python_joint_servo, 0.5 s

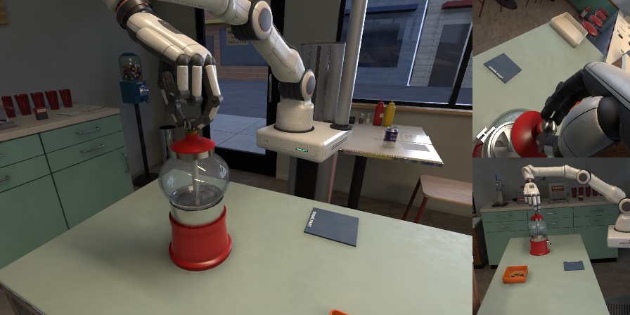R joints 1 49 40 -15 134 -160, 691 98 328, 0 0 -100, -41 91 0, 23, tips 22 45 176, 33 88 177, 9 89 177, -14 57 91, -30 56 82. Torso joints 589. Base. Camera 1019 505 450, -70 -61 -38, -65 76 -1
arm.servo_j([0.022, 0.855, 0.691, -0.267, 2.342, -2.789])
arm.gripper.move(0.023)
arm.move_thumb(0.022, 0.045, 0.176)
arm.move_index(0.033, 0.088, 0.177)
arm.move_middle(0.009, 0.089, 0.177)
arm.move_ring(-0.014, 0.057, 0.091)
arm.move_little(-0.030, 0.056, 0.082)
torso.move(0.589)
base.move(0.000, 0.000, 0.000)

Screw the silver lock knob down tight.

arm.servo_j([0.046, 0.697, 0.953, -0.023, 1.986, -2.426])
arm.gripper.move(0.006)
arm.move_thumb(0.026, 0.086, 0.159)
arm.move_index(0.030, 0.068, 0.170)
arm.move_middle(0.008, 0.069, 0.169)
arm.move_ring(-0.014, 0.058, 0.083)
arm.move_little(-0.030, 0.058, 0.075)
